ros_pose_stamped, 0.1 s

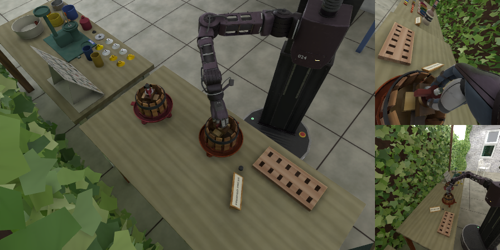R 512 -253 197, -2 2 -100, 79 62 -1, 20, tips 12 21 105, 21 54 106, 6 54 105, -9 36 47, -18 35 43. Base. Camera 1086 -84 1082, -47 -28 -83, -42 90 -7
pose: {position: {x: 0.5122, y: -0.2531, z: 0.1974}, orientation: {x: -0.437, y: -0.899, z: -0.004, w: 0.016}}
gripper: {position: 0.0199}
thumb: {thumb_x: 0.0115, thumb_y: 0.0213, thumb_z: 0.1045}
index: {index_x: 0.0207, index_y: 0.0536, index_z: 0.1059}
middle: {middle_x: 0.0060, middle_y: 0.0540, middle_z: 0.1050}
ring: {ring_x: -0.0089, ring_y: 0.0360, ring_z: 0.0470}
little: {little_x: -0.0184, little_y: 0.0354, little_z: 0.0431}
base: {forward: 0.0000, left: 0.0000, turn_left: 0.000}

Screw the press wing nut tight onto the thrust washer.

pose: {position: {x: 0.5111, y: -0.2531, z: 0.1960}, orientation: {x: -0.608, y: -0.794, z: -0.008, w: 0.015}}
gripper: {position: 0.0051}
thumb: {thumb_x: 0.0157, thumb_y: 0.0411, thumb_z: 0.0985}
index: {index_x: 0.0182, index_y: 0.0408, index_z: 0.1017}
middle: {middle_x: 0.0049, middle_y: 0.0458, middle_z: 0.1022}
ring: {ring_x: -0.0090, ring_y: 0.0363, ring_z: 0.0468}
little: {little_x: -0.0180, little_y: 0.0354, little_z: 0.0431}
base: {forward: 0.0001, left: -0.0002, turn_left: 0.000}
